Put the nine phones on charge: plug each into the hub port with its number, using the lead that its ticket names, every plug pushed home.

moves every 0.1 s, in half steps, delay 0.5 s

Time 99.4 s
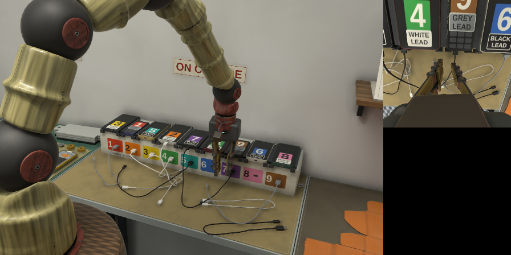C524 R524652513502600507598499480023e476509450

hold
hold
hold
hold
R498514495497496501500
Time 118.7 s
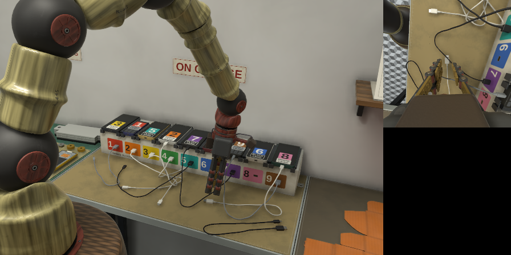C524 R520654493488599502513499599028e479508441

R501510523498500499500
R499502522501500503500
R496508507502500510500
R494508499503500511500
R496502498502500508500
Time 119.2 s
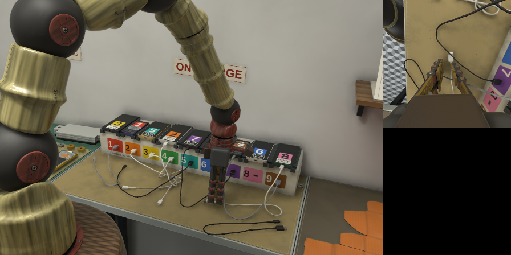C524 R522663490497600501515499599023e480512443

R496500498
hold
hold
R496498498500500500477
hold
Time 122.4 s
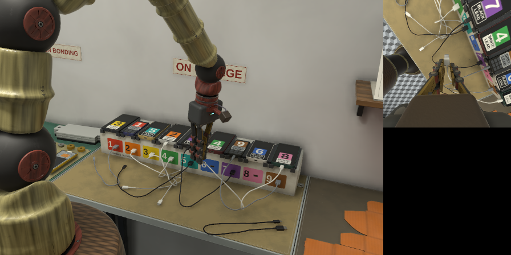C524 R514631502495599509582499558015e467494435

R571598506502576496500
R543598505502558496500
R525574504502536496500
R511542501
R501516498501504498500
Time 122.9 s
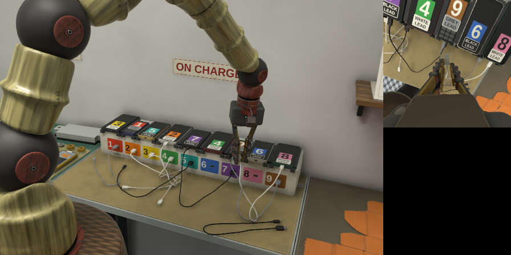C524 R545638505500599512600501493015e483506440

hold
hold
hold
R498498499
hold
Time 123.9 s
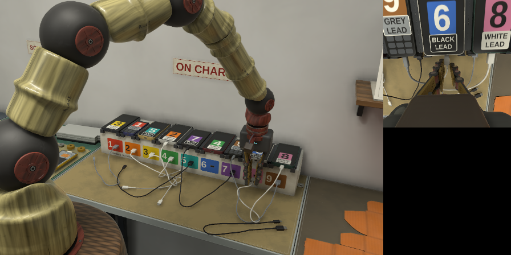C524 R552655506504599512594500465015e490517445

R504494514
R506492519504500497500
R510492528
R512490529506500497500
R511490526
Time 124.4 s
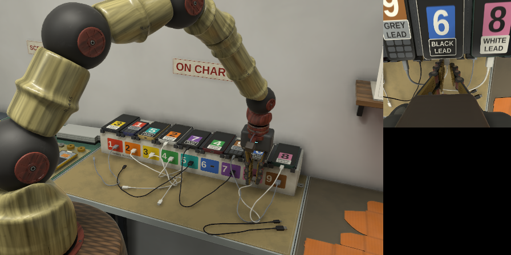C524 R553655508505599512594500465015e491518446

hold
hold
R504494509504500497500
R500496500501500498510
R498496499500500500508
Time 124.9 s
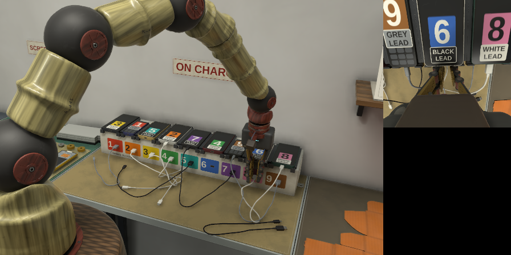C524 R554655511504599512594500465015e491520448

hold
hold
hold
hold
R497492494
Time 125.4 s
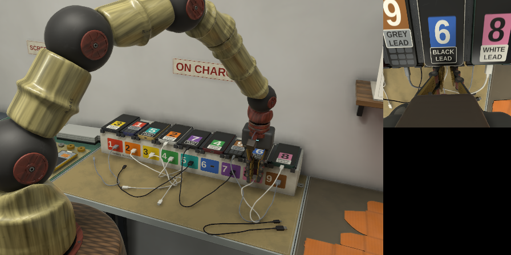C524 R554655511504599511594500466015e491520448

R495480488
R492464480500502500500
R492448473500510500500
R494438460500522500500
R505430435497548501500
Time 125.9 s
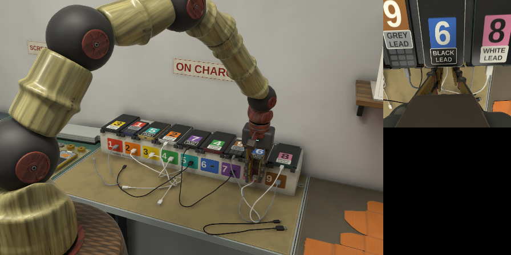C524 R554655511504599512594500465023e491519447

R518432403495570504500
R533454382494582506500
R544486374494584506500
R548532385494586506500
R539568405494582506500
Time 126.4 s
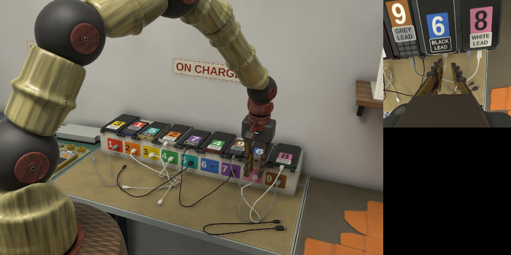C524 R553643502506599511587500451023e487509440

R523582440495566504500
R511572472496546503500
R500544491497524501500
R497520496
R498500499501502498500
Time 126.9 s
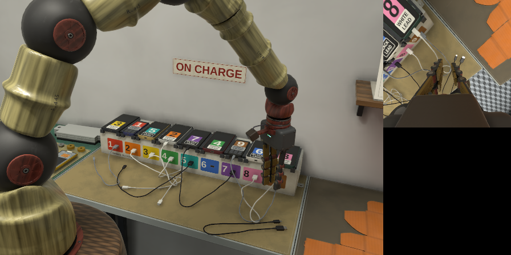C524 R563644474505600503533501406023e492507429

hold
hold
hold
R500512500500498500493
R500530500
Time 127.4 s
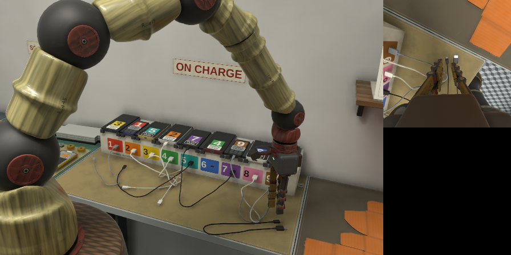C524 R565655471504600501512500401023e497513431

R500548500499498502500
R500548500499498502500
R498536499
R496516498
R484502496
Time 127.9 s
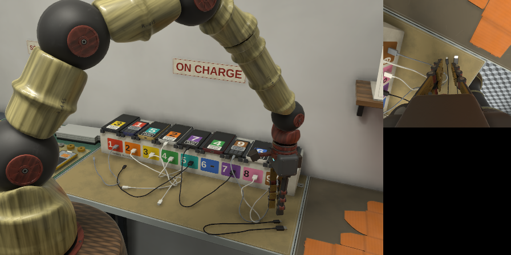C524 R565658471504600501512500401023e498515431

R476498494501500498500
R476498494
R484498496501500498500
hold
hold
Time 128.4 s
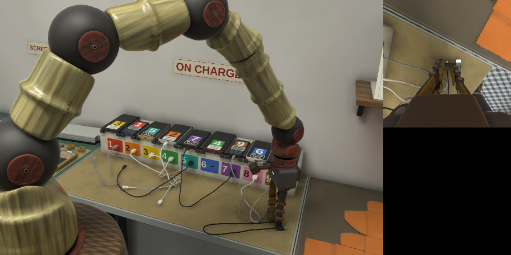C524 R565666471503600500513500401016e501520433

hold
R498498499500500500484
hold
hold
hold
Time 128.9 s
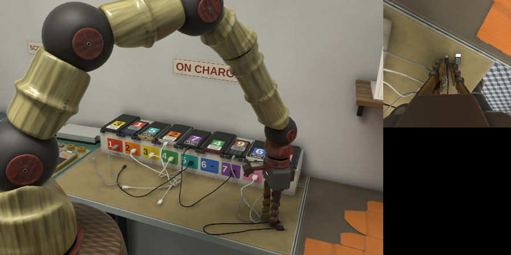C524 R562666470504600501513501401016e499519433

hold
hold
hold
hold
hold
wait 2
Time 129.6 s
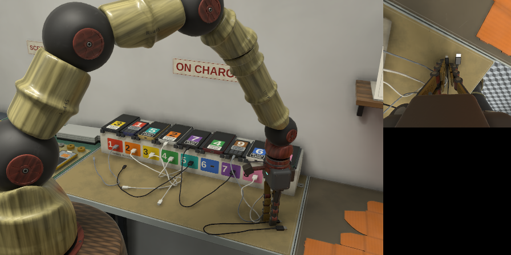C524 R562666471504600501513501401010e499519433

hold
R497474496500498500500
R496446498500494500500
R494408503501472498500
R486390513498446499500
R479384532498430499500
R471394550499428502500
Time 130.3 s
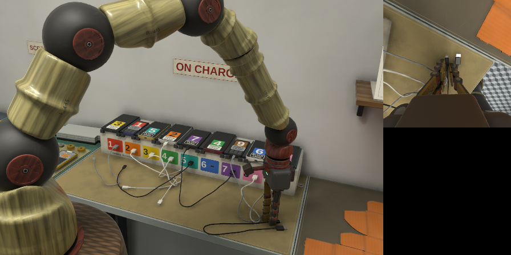C524 R562666470504600501513500401010e499518433

R464422576499426502500
R461452595499426502500
R462490609500426500500
R469514610502430501500
R481524592502448501500
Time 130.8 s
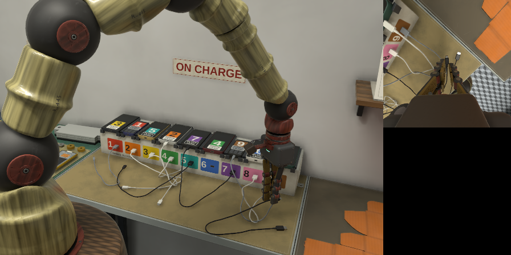C524 R559643474505600502548500412010e489504430

R493520569503468499500
R499510536503486499500
R498504512
hold
hold
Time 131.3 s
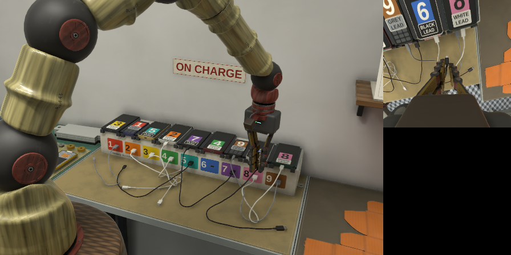C524 R551638499502600503590499456010e486508442

hold
hold
R501496507
R503496515
R506494519
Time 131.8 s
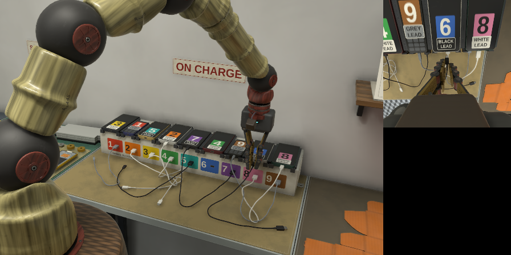C524 R551640506502600504594500465010e487510444

R507494517503500499500
R507494517
R508492520504500497500
R507492517
hold
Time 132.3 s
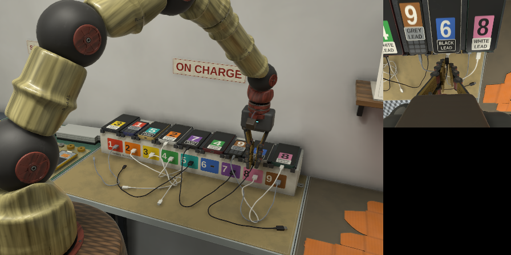C524 R551640508502600504594500465010e487512446

hold
R502494505503500499500
R498496499500500500510
R498496499500500500508
hold
